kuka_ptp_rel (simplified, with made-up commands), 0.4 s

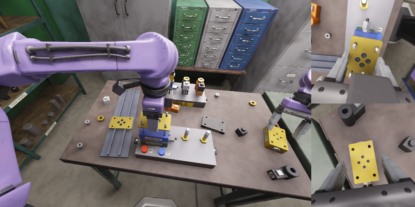R joints 136 64 33 79 -8 -133 75, 428 -470 67, -43 18 -88, 38 93 0, 78. L joints 128 27 82 110 -21 -108 21, 366 27 180, 0 1 -100, -100 6 0, 61. Torso joints 642. Base. Camera 129 6 517, 67 5 -74, 8 -100 0

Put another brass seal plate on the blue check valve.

R: PTP_REL {A1 0.24, A2 0.11, A3 -0.08, A4 0.10, A5 0.07, A6 -0.17, A7 0.13}
L: PTP_REL {A1 -3.84, A2 0.36, A3 -1.14, A4 2.93, A5 -6.22, A6 3.76, A7 0.18}
L: GRIP(51.0)
